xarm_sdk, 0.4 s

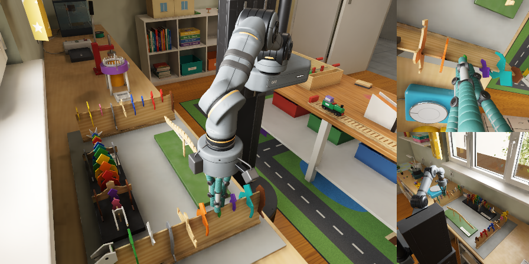R 492 -460 163, 0 0 -100, -87 50 0, 9. Base. Camera 898 -714 710, -74 37 -56, 44 90 0
arm.set_servo_cartesian([492.3, -460.2, 163.4, -179.9, 0.3, -120.0])
arm.set_gripper_position(57)
base.move(0.0, 0.0, 0.0)

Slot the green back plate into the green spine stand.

arm.set_servo_cartesian([490.0, -460.6, 202.0, -179.8, -0.2, -119.5])
arm.set_gripper_position(0)
